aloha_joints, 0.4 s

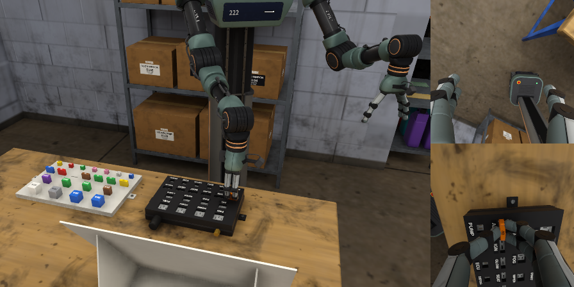R joints 35 -5 48 -6 -79 32, 606 -202 49, 7 -4 -100, 87 -48 8, 3, tips 0 -10 145, 12 11 146, -12 10 146. L joints 22 20 93 21 -115 91, 511 353 203, 0 0 -100, 0 -100 0, 126, tips 0 75 145, 12 -74 147, -12 -74 147. Torso joints 916. Base. Camera 1396 -466 678, -85 22 -48, 24 97 1
[0.382, 0.354, 1.628, 0.363, -2.006, 1.593, 1.00, 0.000, 0.075, 0.145, 0.012, -0.074, 0.147, -0.012, -0.074, 0.147, 0.606, -0.080, 0.837, -0.111, -1.372, 0.562, 0.03, 0.000, -0.010, 0.145, 0.012, 0.011, 0.146, -0.012, 0.010, 0.146, 0.916, 0.000, 0.000, 0.000]

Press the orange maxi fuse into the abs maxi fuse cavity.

[0.386, 0.350, 1.622, 0.358, -2.005, 1.590, 1.00, 0.000, 0.075, 0.145, 0.012, -0.074, 0.147, -0.012, -0.074, 0.147, 0.618, -0.076, 0.776, -0.109, -1.324, 0.565, 0.00, 0.000, 0.011, 0.133, 0.012, -0.006, 0.139, -0.012, -0.006, 0.139, 0.916, 0.000, 0.000, 0.000]
